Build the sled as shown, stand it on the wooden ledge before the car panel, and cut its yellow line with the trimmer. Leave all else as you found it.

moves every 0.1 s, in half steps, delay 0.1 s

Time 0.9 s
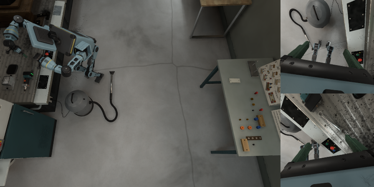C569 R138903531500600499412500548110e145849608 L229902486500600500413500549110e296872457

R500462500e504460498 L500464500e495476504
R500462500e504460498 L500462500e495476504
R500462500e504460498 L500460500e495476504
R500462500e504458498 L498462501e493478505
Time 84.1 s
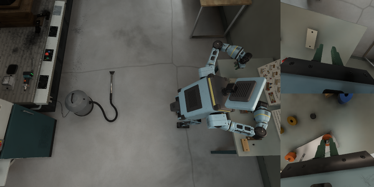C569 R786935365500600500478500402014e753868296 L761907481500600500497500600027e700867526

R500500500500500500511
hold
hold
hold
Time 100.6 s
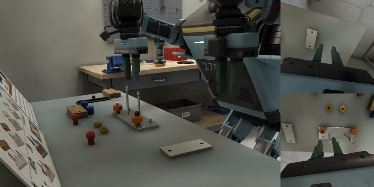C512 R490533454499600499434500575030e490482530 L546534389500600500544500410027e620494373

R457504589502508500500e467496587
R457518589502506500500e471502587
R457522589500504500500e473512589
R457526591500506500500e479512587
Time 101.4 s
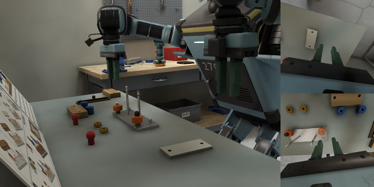C512 R472540494499600500442500581030e479485569 L546534389500600500544500410027e620494373

R457526589502506500500e505516578
R457524589502504500500e511510578
R457522589500504500500
R457524589500506500500
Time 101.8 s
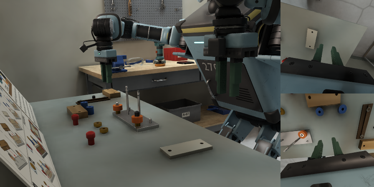C512 R463545514500600500445500584030e480489587 L546534389500600500544500410027e620494373

R459526589502506500500
R457524589502506500500
R457524587500506500500e524512559
R457524589500506500500
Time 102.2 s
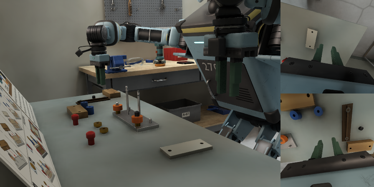C512 R453551534500600500449500586030e484494603 L546534389500600500544500410027e620494373

R459524589500506500500
R459526589502506500500
R457524589502506500500
R461530581500504500500
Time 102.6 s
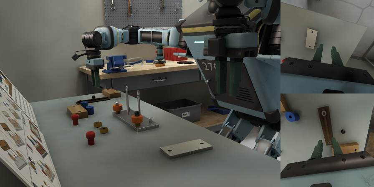C512 R444556553500600500453500588030e490498614 L546534389500600500544500410027e620494373

R468540569500504502500e515514525
R476536547e510506514
R489518520500502500500
hold
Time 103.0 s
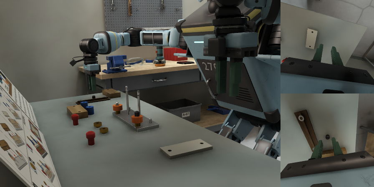C512 R438563567500600500455500589030e494500620 L546534390500600500544500410027e620494373

hold
hold
hold
R502524500
R502546500
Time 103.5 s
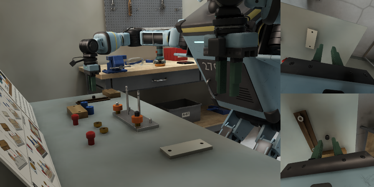C512 R438564567500600500455500589030e494501620 L546534389500600500544500410027e620494373

R502544500
R500528500
R500514500
hold
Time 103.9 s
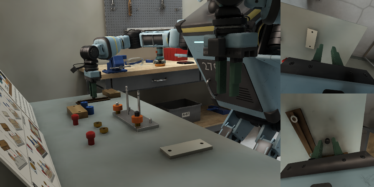C512 R438572567500600500455500589030e493503619 L546534389500600500544500410027e620494373

hold
R500500500500500500470
hold
hold
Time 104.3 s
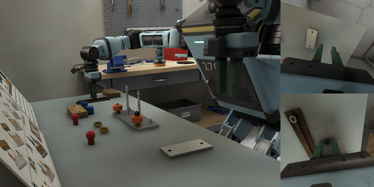C512 R438572566500600500455500589017e493503619 L546534389500600500544500410027e620494373

hold
R500496500
R500476500
R502454494
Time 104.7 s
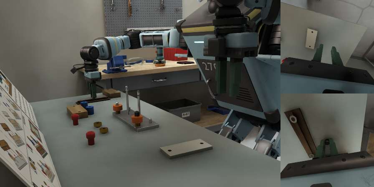C512 R439572567500600500455500589015e493503619 L546534389500600500544500410027e620494373

R517452465
R532464433e483482475
R539474413e475480463
R541482405e473484457
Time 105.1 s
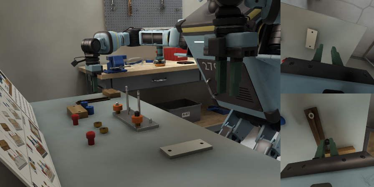C512 R443562556500600500455500589015e492500617 L546534389500600500544500410027e620494373

R543488405500500500500
R543486405
R545488403
R545488403e472486435
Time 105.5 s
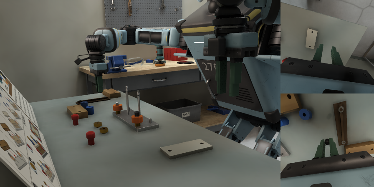C512 R452559535500600500455499589015e486497606 L546534389500600500544500410027e620494373

R543486403e476482429
R543486403e478486425
R545488405e483486423
R543486405
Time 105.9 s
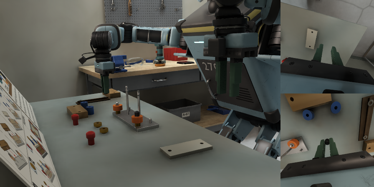C512 R462556514500600500455500589015e480494591 L546534389500600500544500410027e620494373

R543484403
R543488405
R541500413
R534510427e502500430
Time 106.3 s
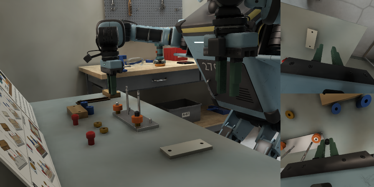C512 R471554493500600500455499589015e477492572 L546534389500600500544500410027e620494373

R519510459e503498460
hold
R500500500
hold
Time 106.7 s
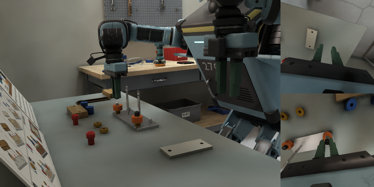C512 R475555485500600500455500589015e478492562 L546534389500600500544500410027e620494373

R500502500
R500508500
R500516502
R500516502
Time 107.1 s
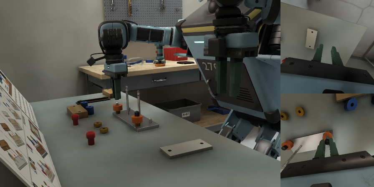C512 R475556485500600500455500589015e478493562 L546534389500600500544500410027e620494373

R498512500
R498510500
R500510500
R500510500
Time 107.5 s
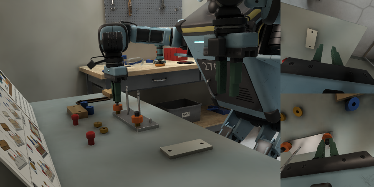C512 R475559485500600500455500589015e477495562 L546534389500600500544500410027e620494373

R500512500
R500512500
R500512500
R500514500
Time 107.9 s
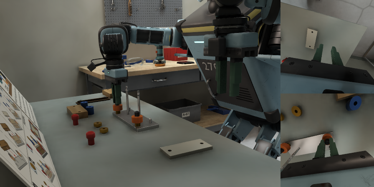C512 R475561485500600500455500589015e477496562 L546534389500600500544500410027e620494373

R500518500
R498518500
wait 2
R498512500
R498508500
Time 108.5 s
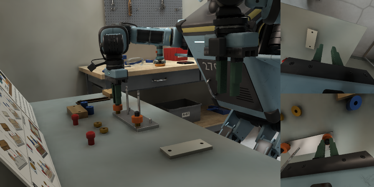C512 R475561485500600500455500589015e477496562 L546534390500600500544500410027e620494373

R498502500
R500498500
hold
hold
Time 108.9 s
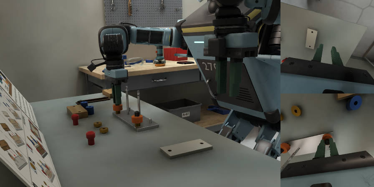C512 R475561485500600500455500589015e477496562 L546534389500600500544500410027e620494373

hold
R500496500500500500510
hold
hold
hold
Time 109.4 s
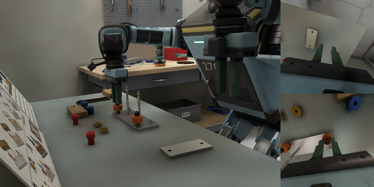C512 R475560485500600500455500589025e477496562 L546534389500600500544500410027e620494373

R500490500
R500472500
R498464514500494500500e501476516
R493470540500482500500
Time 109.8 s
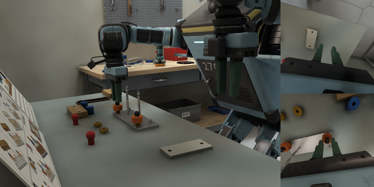C512 R475558485500600500455500589025e477494562 L546534389500600500544500410027e620494373

R488484560500472500500
R486496572500466500500
R486502574500464500540
R486504574502464500540e508504570
